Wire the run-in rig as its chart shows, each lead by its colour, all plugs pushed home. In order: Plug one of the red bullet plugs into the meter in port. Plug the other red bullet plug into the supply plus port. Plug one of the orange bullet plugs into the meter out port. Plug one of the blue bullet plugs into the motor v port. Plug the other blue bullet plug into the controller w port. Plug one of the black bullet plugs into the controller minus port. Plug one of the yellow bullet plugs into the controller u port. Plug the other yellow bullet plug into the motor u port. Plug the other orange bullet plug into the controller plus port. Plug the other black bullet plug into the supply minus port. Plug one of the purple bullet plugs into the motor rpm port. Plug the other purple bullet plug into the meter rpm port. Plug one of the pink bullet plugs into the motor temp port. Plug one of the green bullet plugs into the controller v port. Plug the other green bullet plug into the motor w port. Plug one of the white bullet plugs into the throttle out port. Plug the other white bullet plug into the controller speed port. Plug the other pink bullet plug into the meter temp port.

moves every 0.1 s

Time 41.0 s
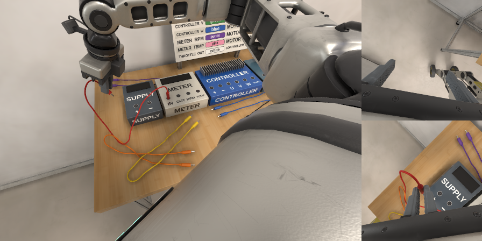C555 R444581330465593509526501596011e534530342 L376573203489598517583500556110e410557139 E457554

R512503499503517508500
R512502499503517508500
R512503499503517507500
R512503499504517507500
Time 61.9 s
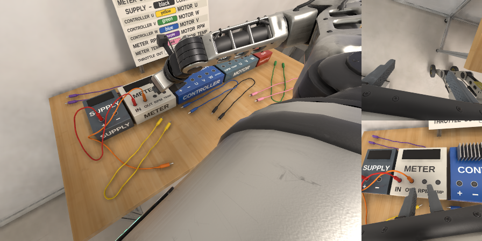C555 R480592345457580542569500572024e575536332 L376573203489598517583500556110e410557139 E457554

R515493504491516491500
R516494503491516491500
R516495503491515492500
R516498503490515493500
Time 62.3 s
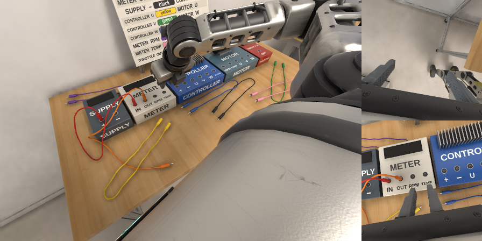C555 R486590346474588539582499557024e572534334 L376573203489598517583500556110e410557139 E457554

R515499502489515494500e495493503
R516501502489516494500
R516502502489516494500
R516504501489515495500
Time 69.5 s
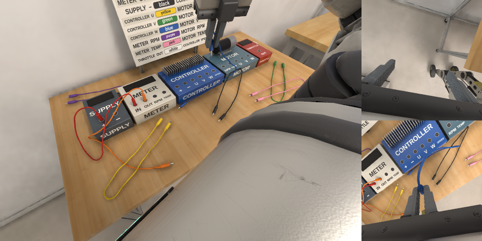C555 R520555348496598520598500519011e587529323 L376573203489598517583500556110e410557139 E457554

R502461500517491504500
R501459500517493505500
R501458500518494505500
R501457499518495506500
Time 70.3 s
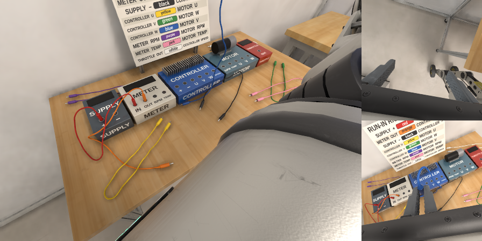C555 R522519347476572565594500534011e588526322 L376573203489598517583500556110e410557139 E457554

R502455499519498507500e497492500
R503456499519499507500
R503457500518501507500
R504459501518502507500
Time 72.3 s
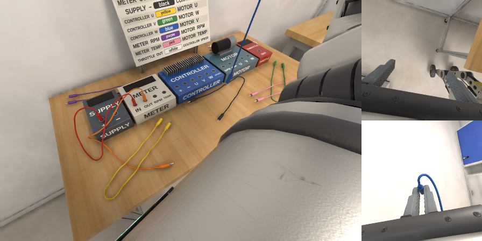C555 R539453352526464590596500473011e577516329 L376573203489598517583500556110e410557139 E457554

R512499505502519499500
R509500504501516500500e484505511
R506501503501512500500e476514516
R506503504500510500500e477518515
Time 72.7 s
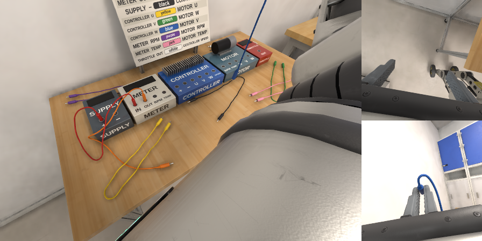C555 R543453354545462581587500451011e571518333 L376573203489598517583500556110e410557139 E457554

R507503504500510500500e483514510
R509502504500514500500e486509507
R510502504500517500500e489508506
R510503505500519500500e487509506
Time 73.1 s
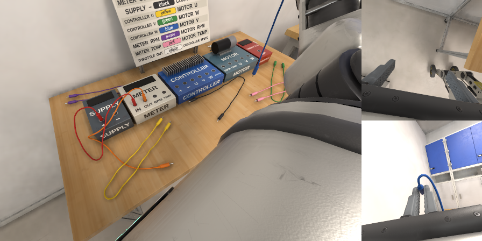C555 R547454356560462570576499435011e564523337 L376573203489598517583500556110e410557139 E457554

R511503504500520500500e487508505
R511503503500520500500e488510505
R512503502500520500500e489510504
R513504502500519501500e489512504
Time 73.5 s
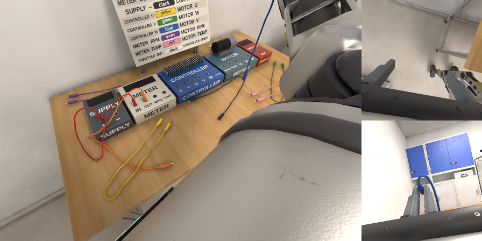C555 R551456357576462553557499418011e559527339 L376573203489598517583500556110e410557139 E457554

R515506503500519502500e492512503
R519516506498515505500e497515502
R525526509496509509500e499519500 Le500501500
R524529510495499511500e497523500
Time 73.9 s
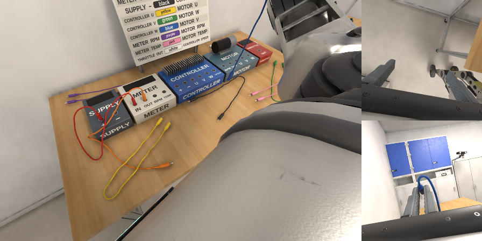C555 R560462359590470533534500406011e557533339 L376573203489598517583500556110e410557139 E457554

R519528510495491512500e497521499
R515527509495485511500e493524499
R515526508495483510500e491525498
R516528509495483509500e490529497
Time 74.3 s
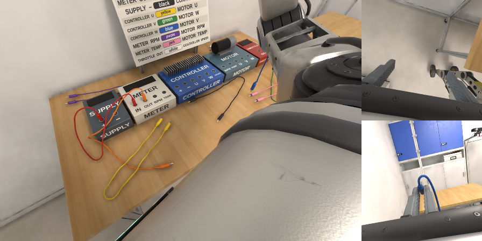C555 R567474364585487551551500414011e555545339 L376573203489598517583500556110e410557139 E457554

R517529509495483508500e485530496
R519531510495482506500e481535494
R520533512495482505500e483535491
R523535514496482503500e491535487
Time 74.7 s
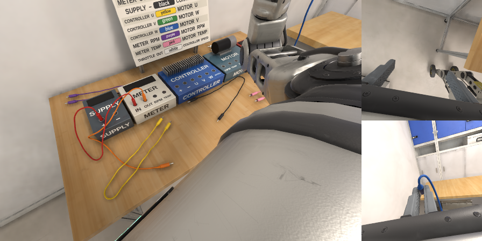C555 R575487368569499572572499431011e549559336 L376573203489598517583500556110e410557139 E457554

R525537516498481502500e495535484
R526539517499481502500
R526540517499481501500
R524544517498482501500
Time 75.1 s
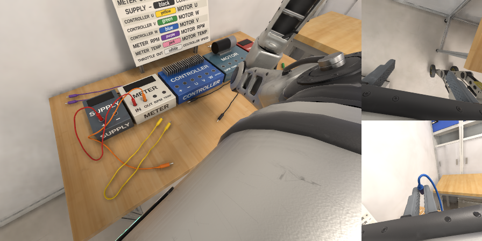C555 R585501375549502587587500451011e546573329 L376573203489598517583500556110e410557139 E457554

R522548517496483502500
R518552518493486503500
R513551517490488503500
R506534511493493502500
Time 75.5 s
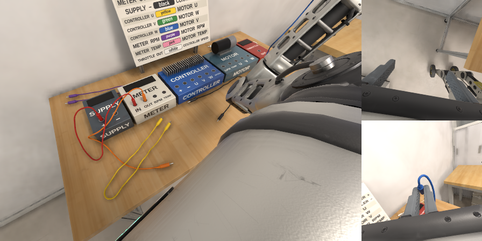C555 R594525383525512596597499475011e545581323 L376573203489598517583500556110e410557139 E457554

R502513504497498501500
hold
hold
hold
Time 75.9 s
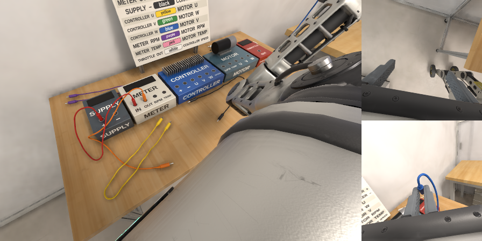C555 R594528384523515596597499477011e545582322 L376573203489598517583500556110e410557139 E457554

hold
R500524507493497502500
R499549515486495503500
R498559520484493503500
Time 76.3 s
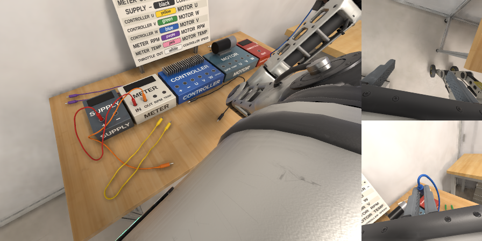C555 R594538387519525595598500481011e545584320 L376573203489598517583500556110e410557140 E457554

R495556521485492502500
R491554523487491501500
R488551527489489501500
R486548530491487500500e501502498
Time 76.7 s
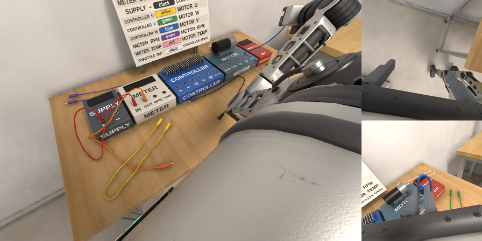C555 R591562398505543590600500495011e546587316 L376573203489598517583500556110e410557139 E457554

R484545531493486500500
R482540531494484500500
R482533530494483499500
R483521526493482498500
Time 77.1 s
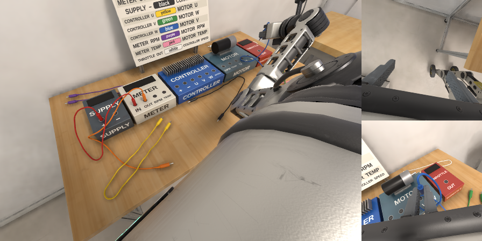C555 R585578409487551585599500515011e549585318 L376573203489598517583500556110e410557139 E457554

R484510520493482498500
R487509515494483498500
R490517511494484497500
R494530505495486497500
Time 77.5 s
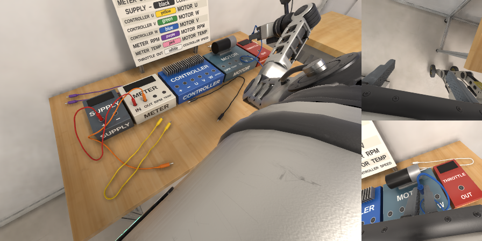C555 R578586418467561572591500542011e557577323 L376573203489598517583500556110e410557139 E457554

R497538500497490498500
R499535498498493499500
R500525499498495499500
R501513499
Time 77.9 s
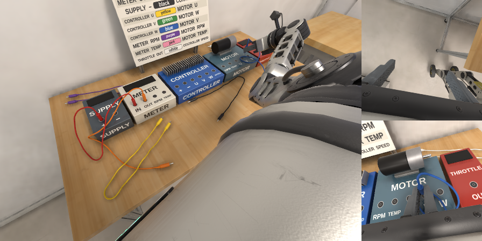C555 R577600418459564565585500553011e561577322 L376573203489598517583500556110e410557139 E457554

hold
hold
hold
R499490500
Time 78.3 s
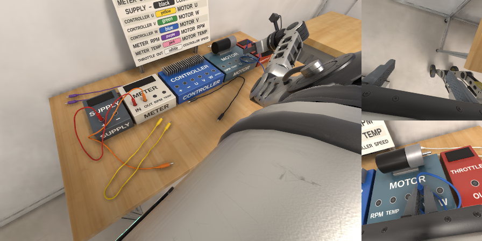C555 R577601418460565565585500553011e561577322 L376573203489598517583500556110e410557139 E457554

R499478500
R500465500e499490508
R500458500
R501454501
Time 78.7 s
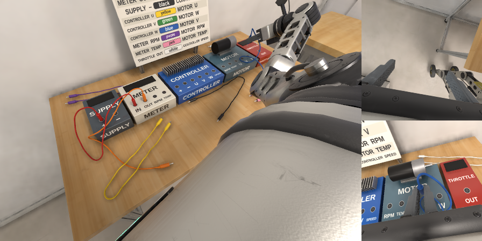C555 R577588418460565565585500553011e561573325 L376573203489598516583500556110e410557139 E457554

R501454500
R500454498502499501500
R500453496504499503500
R502457490508500506500
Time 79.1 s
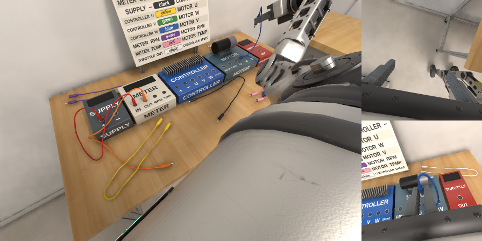C555 R577568417458563566584500554011e563567328 L376573203489598516583500556110e410557139 E457554

R504462483512500508500
R505470479515500510500
R505474478516499511500
R505477477516499511500
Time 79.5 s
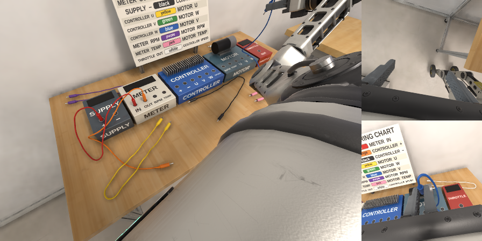C555 R579552407450538578584500554011e560571327 L376573203489598517583500556110e410557139 E457554

R505476477516500510500
R503473478516500511500
R502469478517499511500e493506498
R501464478517500511500e499508495
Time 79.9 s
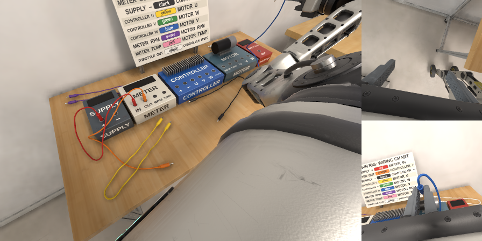C555 R581542399447514583584500554011e556574326 L376573203489598517583500556110e410557139 E457554

R500460478516500511500e498505497
R497455479516499511500
R495450480516499510500
R493446480516500510500
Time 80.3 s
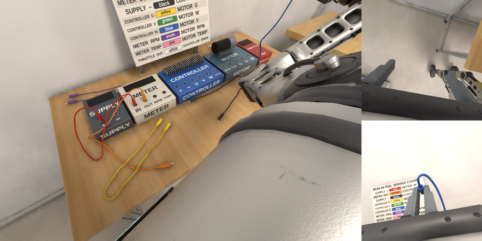C555 R579520389447482583584500554011e553573327 L376573203489598516583500556110e410557139 E457554

R492444481516500510500
R491443482516500510500
R491443482515500510500e487482513
R489444481514499509500e487481513
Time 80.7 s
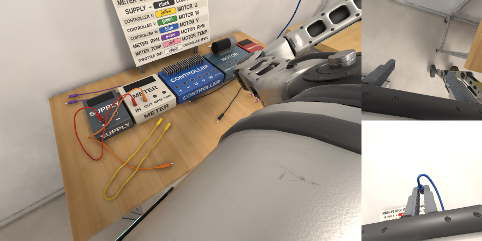C555 R575495381451457576584501554011e548567332 L376573203489598516583500556110e410557139 E457554

R486446480513497508500e490481511
R482449478510494507500e494482509
R477453476506492505500e497481508
R471461474502488501500
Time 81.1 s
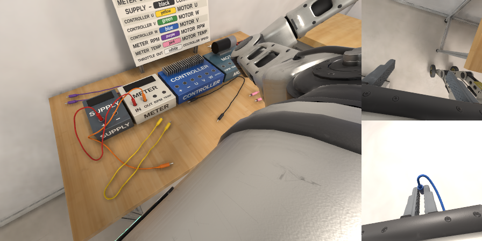C555 R567474371449444565578501562011e545559337 L376573203489598516583500556110e410557139 E457554

R466469472498485498500
R466480473495483495500
R469488476494483492500
R471494478494484491500
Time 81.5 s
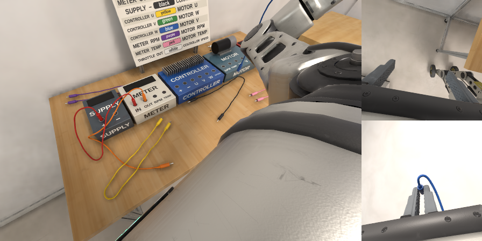C555 R552466360430454554561500579011e550552338 L376573203489598517583500556110e410557139 E457554

R471496478494484491500
R471496478494484490500
R471496479494485489500e519490498
R471496478495485489500e520490497
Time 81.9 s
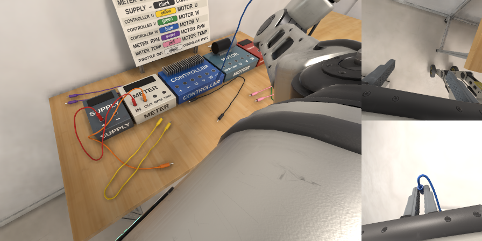C555 R540465351413471540542500591011e557547338 L376573203489598517583500556110e410557139 E457554

R472497478496484490500
R473496477497484490500
R472496476497484489500
R470496473498485489500
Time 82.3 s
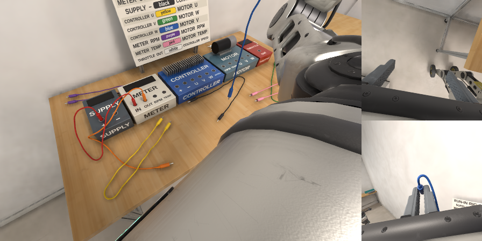C555 R529463342404485522523500597011e562540337 L376573203489598517583500556110e410557139 E457554

R466497471499485489500
R461498467499487491500
R458499465499490493500
R456500464500493496500
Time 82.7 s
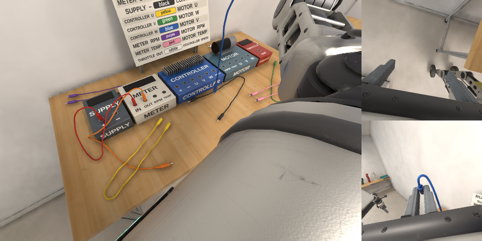C555 R513462328400499505505500600011e562534338 L376573203489598516583500556110e410557139 E457554

R456501464501496498500e482491507
R456502464500498499500
R457504466500499500500
R464514471
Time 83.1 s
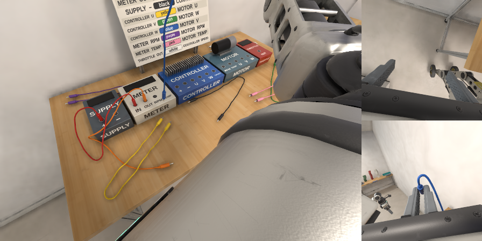C555 R492465312400502501501500600011e555529340 L376573203489598516583500556110e410557139 E457554

R474525479
R497535495
R518540510e507549494
R529542518e500556491
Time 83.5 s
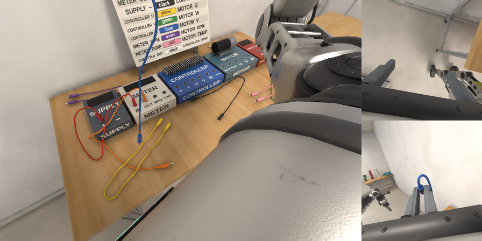C555 R493480311400501500500500600011e555542339 L376573203489598517583500556110e410557139 E457554

R530542521e490555489
R530541522
R531540524
R532540526e501542478
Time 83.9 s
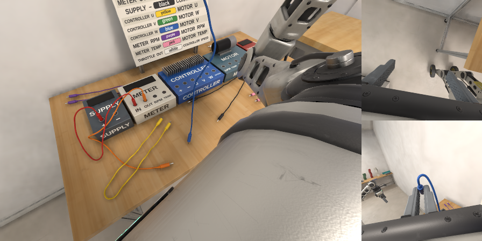C555 R506497321400501500500500600011e550564333 L376573203489598517583500556110e410557139 E457554

R531540527e516540472
R531539528500502498500e526535468
R532538528500503497500e530528466
R532538529500505496500e532521466
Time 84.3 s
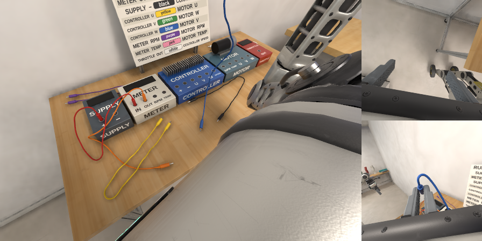C555 R518511331400503503503500600011e559580320 L376573203489598517583500556110e410557139 E457554

R532537531500506495500e534515466
R533536532499508493500e537508467
R535535533499510491500e538501468
R535535533499512490500e537496470
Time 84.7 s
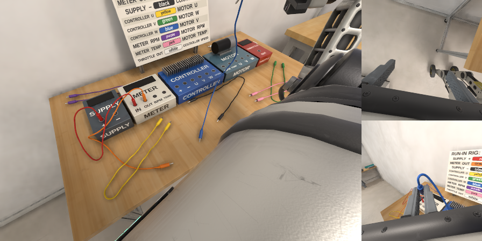C555 R534529347402514516516500599011e574584306 L376573203489598517583500556110e410557139 E457554

R535535534498513490500e532493473
R536534534497513489500e526492478
R536534534497513489500e518492486
R535534535497513490500
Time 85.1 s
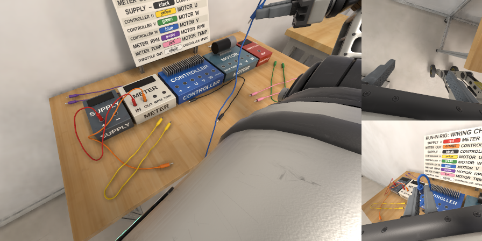C555 R550544361410530532534500594011e585581297 L376573203489598517583500556110e410557139 E457554

R534534536497513491500
R531534538497512492500
R529534540497511493500
R527533541496511494500
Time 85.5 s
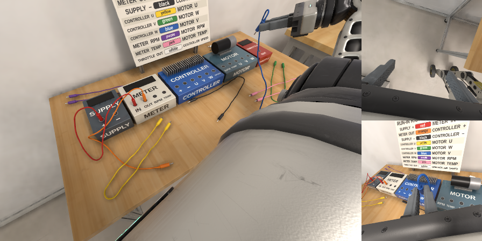C555 R562556375419539543547500588011e588578297 L376573203489598517583500556110e410557139 E457554

R524533542496510494500
R522532544497509495500
R521531545498509496500
R520531545498509496500
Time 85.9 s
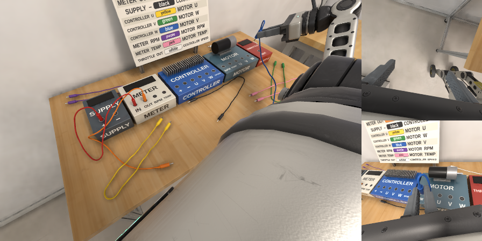C555 R573572396429548552559500581011e588573303 L376573203489598517583500556110e410557139 E457554

R518531546497510496500
R512525545496512495500
R505517541495514495500
R501508526497511496500
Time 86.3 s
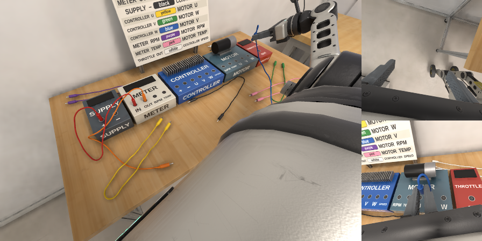C555 R578582412441555558570501571011e586565313 L376573203489598517583500556110e410557139 E457554

R499502511
R499499502
hold
hold
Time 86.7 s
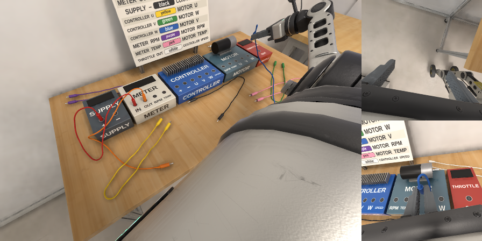C555 R578582414444557561573500568011e586565314 L376573203489598517583500556110e410557139 E457554

hold
R496509508497506498500
R494519514495512496500
R495531511495511496500
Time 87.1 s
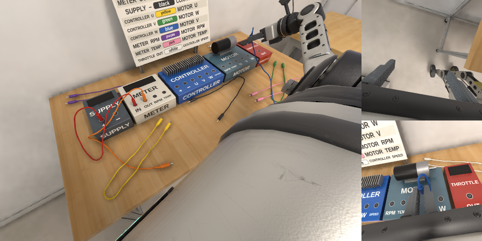C555 R576587418453561563580500560011e585566314 L376573203489598517583500556110e410557139 E457554

R499538504497508498500
R501536500498505499500
R501526500499503499500
R500513500
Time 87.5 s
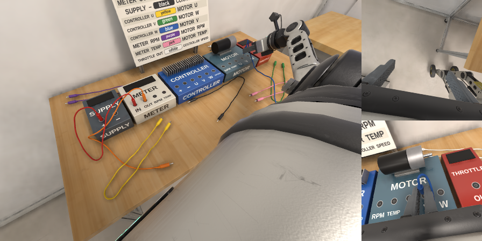C555 R576601418458564564584500554011e582570313 L376573203489598517583500556110e410557139 E457554

hold
hold
hold
hold
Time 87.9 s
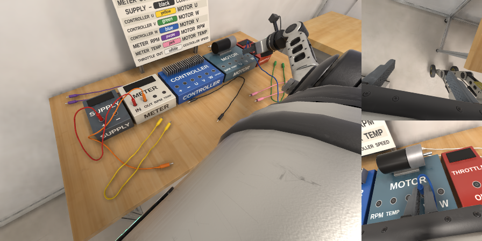C555 R576601418458564565584500554011e582571313 L376573203489598517583500556110e410557139 E457554

hold
hold
hold
hold
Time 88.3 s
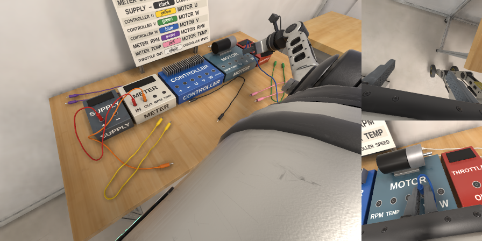C555 R576601418458564564584500554011e582571313 L376573203489598517583500556110e410557139 E457554

hold
hold
hold
hold
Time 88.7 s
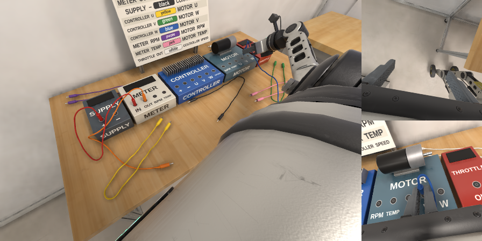C555 R576601418458564564584500554011e582571313 L376573203489598517583500556110e410557139 E457554

hold
hold
hold
hold
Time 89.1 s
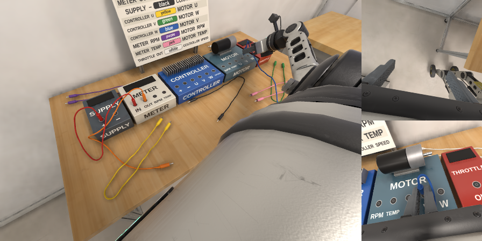C555 R576601418458564564584500554011e582571313 L376573203489598517583500556110e410557139 E457554

hold
hold
hold
hold
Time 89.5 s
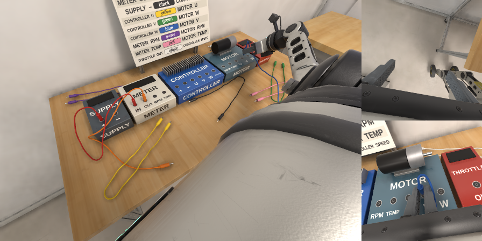C555 R576601418458564564584500554011e582571313 L376573203489598517583500556110e410557139 E457554

hold
hold
hold
hold
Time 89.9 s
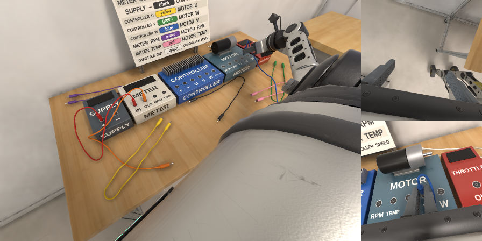C555 R576601418458564564584500554011e582571313 L376573203489598517583500556110e410557139 E457554

hold
hold
hold
hold
